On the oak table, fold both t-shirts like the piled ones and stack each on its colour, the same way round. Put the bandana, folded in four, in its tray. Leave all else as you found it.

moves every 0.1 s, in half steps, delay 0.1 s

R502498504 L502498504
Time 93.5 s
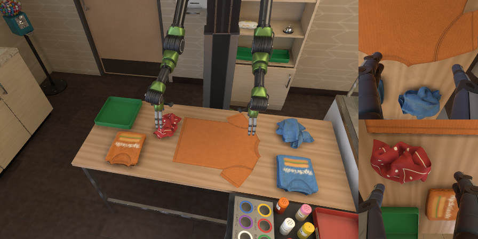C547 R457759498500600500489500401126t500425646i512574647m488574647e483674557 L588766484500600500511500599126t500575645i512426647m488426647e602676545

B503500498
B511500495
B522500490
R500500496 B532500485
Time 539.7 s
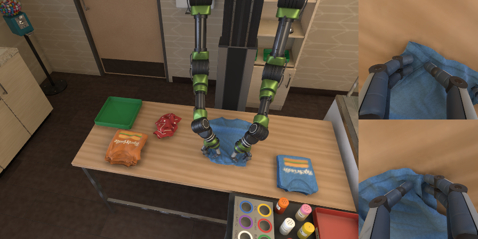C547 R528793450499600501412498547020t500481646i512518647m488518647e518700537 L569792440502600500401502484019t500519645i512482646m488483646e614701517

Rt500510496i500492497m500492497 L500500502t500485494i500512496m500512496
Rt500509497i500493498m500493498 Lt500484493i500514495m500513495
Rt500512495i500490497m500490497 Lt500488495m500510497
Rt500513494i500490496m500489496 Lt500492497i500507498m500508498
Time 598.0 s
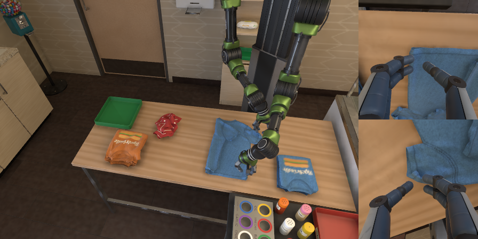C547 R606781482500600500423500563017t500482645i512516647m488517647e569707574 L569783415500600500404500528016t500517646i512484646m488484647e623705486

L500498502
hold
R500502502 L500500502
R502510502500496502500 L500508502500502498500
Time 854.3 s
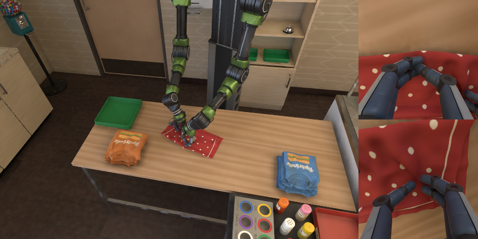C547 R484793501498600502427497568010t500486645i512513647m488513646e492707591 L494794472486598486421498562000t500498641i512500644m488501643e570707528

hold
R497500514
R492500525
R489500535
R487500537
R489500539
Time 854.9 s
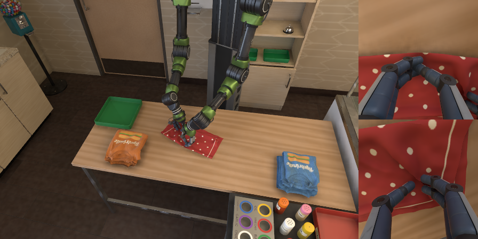C547 R483793504498600502427498568011t500485645i512513647m488513646e492708595 L494794472486598486421498562000t500498641i512500644m488501643e570707528

R489500537
R489500537
R489500535t500501500
R491500533
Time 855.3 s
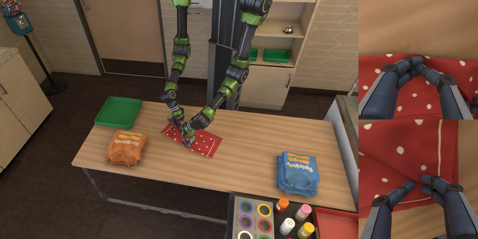C547 R481793510498600501427498568011t500485646i512513647m488513646e493708600 L494794472486598486421498562000t500498641i512500644m488502643e570707528

R491500533t500502500
R491500531
R491500531
R492500527
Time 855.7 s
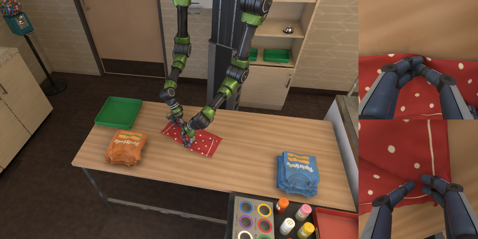C547 R480793514498600502427498568010t500485646i512513647m488513646e494709603 L494794472486598486421498562000t500498641i512500644m488503643e570707528

R492500527
R492500525t500501499
R492500525
R494500523
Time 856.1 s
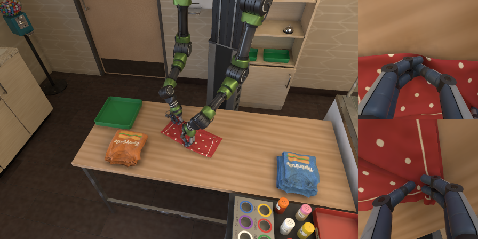C547 R478793519498600502427498568010t500486646i512513647m488513646e495709607 L494794472486598486421498562000t500498641i512500644m488503643e570707528

R494500521t500501500
R494500519
R494500519
R493500517t500501500
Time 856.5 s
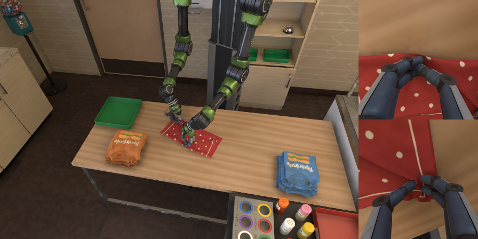C547 R477793522498600502427498568010t500486645i512513647m488513646e496709609 L494794472486598486421498562000t500498641i512500644m488503643e570707528

R495500516t500501500
R495500514t500499500
R495498514
R497494512
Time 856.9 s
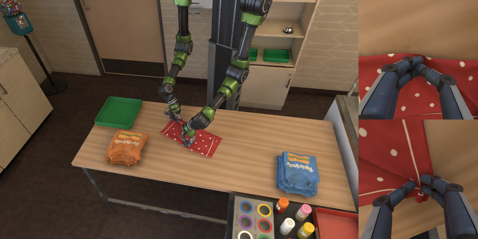C547 R476793524498600502427498568010t500486646i512513647m488513646e496709610 L494794472486598486421498562000t500498641i512500644m488503643e570707528

R497490512t500501500
R497482510
R497474508i500501500
R497468506
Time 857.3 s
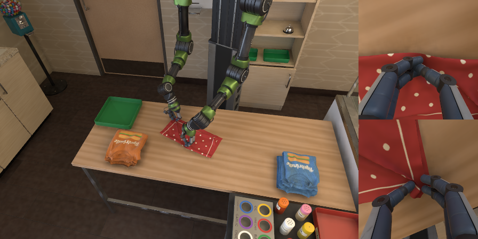C547 R476792526498600502427497568010t500486646i512513647m488513646e497709612 L494794472486598486421498562000t500498641i512500644m488503643e570707528

R497466508500498500500t500498500i500502500m500502500
R495462508500496500500
R495460508500494500500t500496500i500503500m500504500
R493454507500492500500i500503500
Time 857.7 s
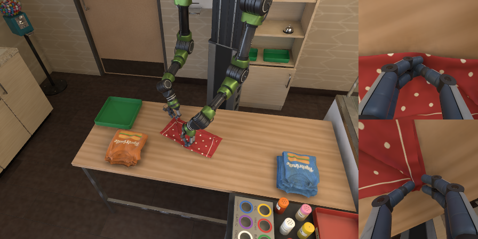C547 R475787527498600502426498567013t500484646i512514647m488514646e498709614 L494794472486598486421498562000t500498641i512500644m488503643e570707528

R493450507500490500500t500497500i500504500m500504500
R491446507500488500500t500497500i500504500m500504500
R491446507502486500500
R495460507
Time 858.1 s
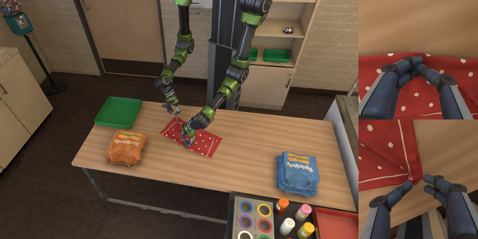C547 R474779528498600501423498564021t500481646i512518647m488518646e499709615 L494794472486598486421498562000t500498641i512500644m488503643e570707528

hold
hold
hold
hold
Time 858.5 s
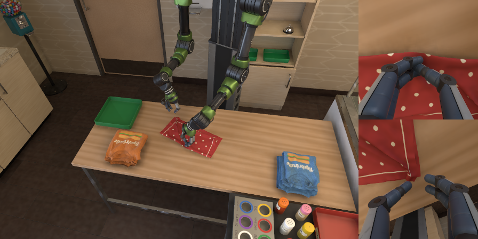C547 R473774528498600502420497560024t500479646i512520647m488520646e498709615 L494794472486598486421498562000t500498641i512500644m488503643e570707528

R500498496498498500500m500499500 L502494502
R501498490496498500500i500499500 L502488502
R501500484494496501500 L502480500
R502500478494494501500t500501500 L502474502t500481487i500517490m500514492
R504500474492494499500m500499500 L512466503t500482488i500516491m500513492
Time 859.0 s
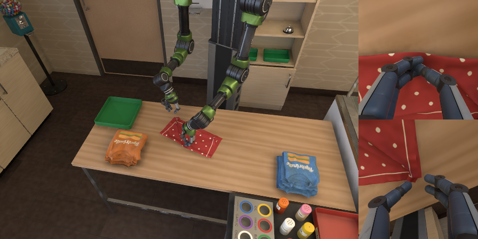C547 R473774527498600500419498559023t500479646i512519647m488519646e498709614 L494792472486598486421498562000t500498641i512500644m488503643e571707529

R506500471492494499500i500499500m500499500 L529462506502498498500t500481487i500517490m500514492
R507500467490492499500t500501500 L553456509504496498500t500488492i500511494m500508495
R509500465490492501500 L573452512506496495500t500501500i500500499m500497500
R512500457488490501500t500504498i500497499m500498499 L592450516507496493500t500515504i500488503m500486504
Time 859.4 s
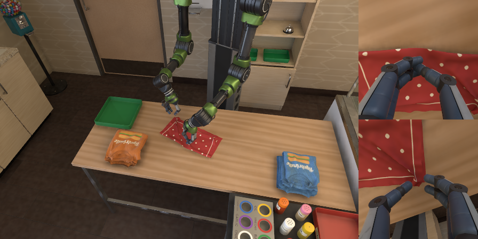C547 R473775522499600496418501557021t500480646i512519647m488519646e497709612 L497787473487598486421498561000t500498641i512500644m488502643e574708532

R518500452488488501500t500502500i500498500m500498500 L602452517509494493500t500513504i500491503m500489504
R525502440486486501500t500504499i500497499m500497500 L602460521509494491500t500517504i500488502m500485503
R532502429482484502500t500501501i500498501 L596468522509494491500t500511503i500493501m500490502
R539504420480482502500t500504499i500497499m500497499 L586478522507494491500t500507501i500494500m500492501
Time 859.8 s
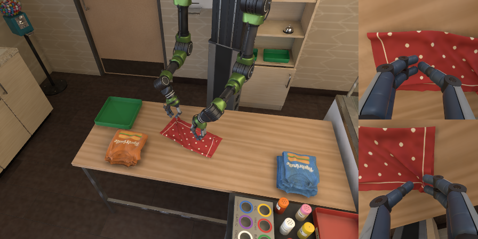C547 R475775515498599490414504551016t500483645i512516646m488517646e495709608 L512780475490599490419498559003t500510644i512490647m488491646e581709540

R544504412478482504500t500509497i500492498m500493498 L579486525507494493500t500505500i500495500m500495500
R550506407478480504500t500502500i500498500m500499500 L575492528507496493500m500496500
R556506405476480504500t500505498i500496499m500496499 L573494530507496493500t500503500i500496500m500497500
R560508404476478506500t500498501i500501501m500501501 L569494530507496493500i500498500m500498500
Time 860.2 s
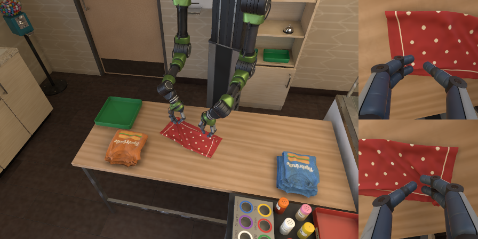C547 R482776501498598479410507542005t500490644i512511645m488512645e493709601 L525777479494600494417498556018t500518645i512483647m488483647e586709547

R562508404478478506500t500504499i500496499m500497499 L567496532507496493500t500502501i500498500m500498500
R560510408478480506500t500498501i500501500m500501500 L559496529505496493500
R559510414480482504500t500505499i500495499m500496499 L552496525505496493500t500501500
R556510425482484504500t500498501i500501501m500502501 L540496521i500499500m500499500
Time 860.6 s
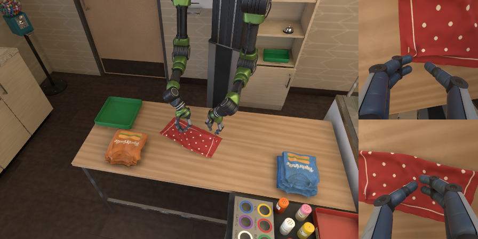C547 R492778483498594467405508529003t500490644i512510645m488511645e492706588 L537776484498600498416499554023t500521646i512481647m488481647e588708554

R552512435484484503500t500504498i500496499m500497499 L529498515504498496500
R549516445486486503500t500497502i500501501m500500502 L517498511
R548522454486488501500t500502500i500498500m500499500
R548528458488490501500t500510496i500492497m500492497
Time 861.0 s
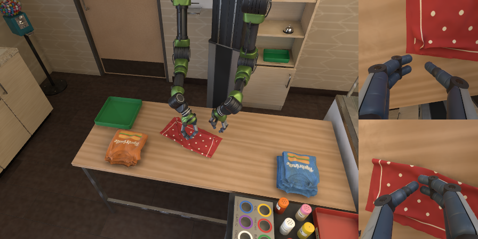C547 R500780472499591459402508520001t500491644i512508646m488510646e493704580 L542776486500600500415500553023t500521645i512480647m488480647e589708556

R549534460490490501500t500502501i500497501m500496501
R545538464490490501500t500500503i500498502m500499502
R539540468492492501500t500499503m500499502
R532536475494494499500t500503499i500496499m500497499
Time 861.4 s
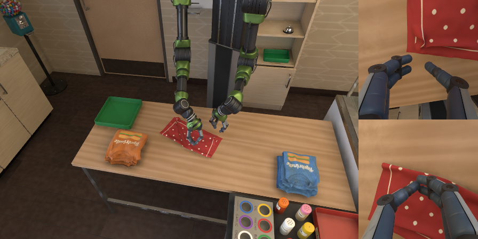C547 R508786465501589454401509514000t500494645i512505647m488507647e495700570 L542776486500600500415500553024t500521645i512480647m488480647e589708556

R523532484496496498500t500513493i500489495m500489495
R515524493496496500500t500518490i500485492m500484493
R508518499498498500500t500518490i500485492m500485493
R502514502t500510495i500491495m500492496
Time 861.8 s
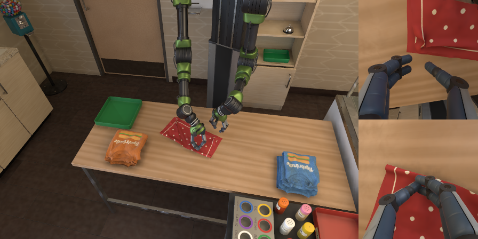C547 R511790462502588452401509512000t500498644i512503646m488503645e495697564 L542776486500600500415500553024t500521645i512480647m488480647e589708556

R500510502t500502499i500497499m500498499
R500508502t500498501i500501500m500501500
R500506502t500504498i500495498m500496498
Rt500517491i500485493m500487494
